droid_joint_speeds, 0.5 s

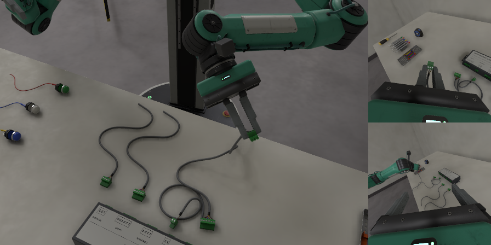R joints 40 26 -10 118 -105 77 -4, 593 -123 321, 45 84 -31, 85 -51 -15, 110. L joints 68 42 -65 98 -164 102 60, 729 360 198, 58 61 -54, 50 -79 -35, 14. Torso joints 639. Camera 1200 374 695, -66 -20 -72, -29 96 0

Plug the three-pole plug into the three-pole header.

[0.00, 0.00, 0.00, 0.00, 0.00, 0.00, 0.00, 0.00, 0.49, -0.22, -0.54, -0.37, 0.12, 0.42, 0.30, 1.00, 0.000]
